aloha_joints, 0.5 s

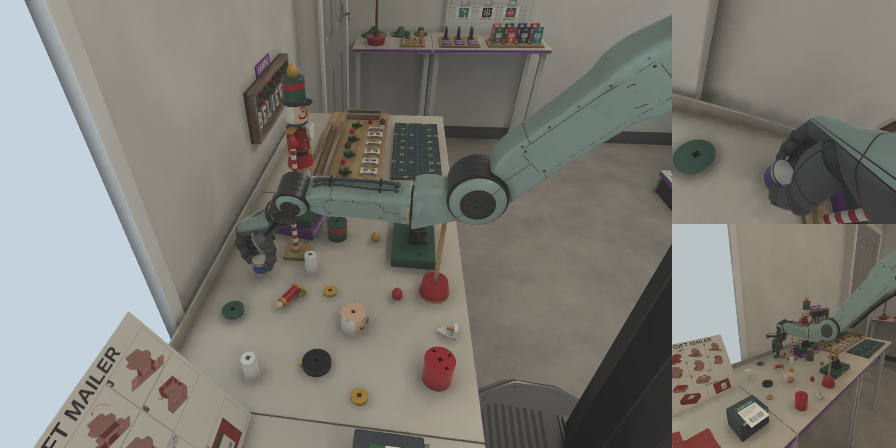R joints 1 34 54 -18 -56 31, 799 -48 57, 0 0 -100, 90 -44 0, 34, tips 19 30 149, 31 83 150, 8 82 150, -13 49 71. Torso joints 732. Base. Camera 443 652 739, 18 -77 -61, -98 -20 -3
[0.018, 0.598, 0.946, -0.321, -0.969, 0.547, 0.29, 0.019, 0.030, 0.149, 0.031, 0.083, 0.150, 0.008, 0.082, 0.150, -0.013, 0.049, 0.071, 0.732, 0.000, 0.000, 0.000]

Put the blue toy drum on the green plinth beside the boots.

[-0.015, 0.507, 1.235, -0.369, -1.206, 0.501, 0.17, 0.020, 0.044, 0.146, 0.030, 0.077, 0.149, 0.008, 0.076, 0.148, -0.013, 0.052, 0.068, 0.732, 0.000, 0.000, 0.000]
